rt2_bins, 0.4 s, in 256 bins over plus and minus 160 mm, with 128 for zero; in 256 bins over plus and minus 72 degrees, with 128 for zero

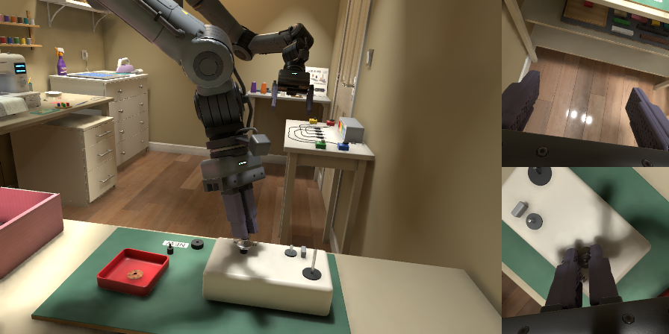R 394 -519 910, 29 -22 -93, -61 -79 0, 14. L 455 4 1034, 1 -69 -72, -100 -5 3, 94. Base. Camera 441 -1013 1190, -9 94 -33, 99 12 7

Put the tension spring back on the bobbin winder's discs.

0 128 128 122 128 128 128 225 128 128 128 128 128 128 0 128 128 128
